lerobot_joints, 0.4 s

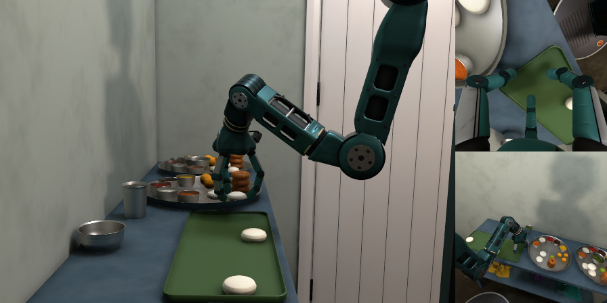R joints 10 6 119 -31 -96 -139, 411 -120 65, 0 -1 -100, -45 89 -1, 60, tips 0 -38 152, 33 19 152, -33 19 152. Torso joints 656. Base. Camera 343 953 323, 8 -99 -15, -100 -8 1
{"j1.pos": 10.4, "j2.pos": 5.6, "j3.pos": 119.1, "j4.pos": -31.4, "j5.pos": -96.4, "j6.pos": -138.8, "grip.pos": 40, "thumb_x.pos": 0.0, "thumb_y.pos": -37.9, "thumb_z.pos": 152.3, "index_x.pos": 33.3, "index_y.pos": 19.2, "index_z.pos": 152.3, "middle_x.pos": -33.0, "middle_y.pos": 19.0, "middle_z.pos": 152.4, "t1.pos": 656.1, "forward.pos": 0.0, "left.pos": 0.0, "turn_left.pos": 0.0}

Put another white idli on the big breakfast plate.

{"j1.pos": 3.2, "j2.pos": -0.6, "j3.pos": 126.6, "j4.pos": -25.8, "j5.pos": -93.5, "j6.pos": -147.0, "grip.pos": 40, "thumb_x.pos": 0.0, "thumb_y.pos": -37.9, "thumb_z.pos": 152.3, "index_x.pos": 33.1, "index_y.pos": 19.8, "index_z.pos": 152.3, "middle_x.pos": -32.6, "middle_y.pos": 18.9, "middle_z.pos": 152.3, "t1.pos": 656.1, "forward.pos": -0.2, "left.pos": 0.0, "turn_left.pos": 0.0}
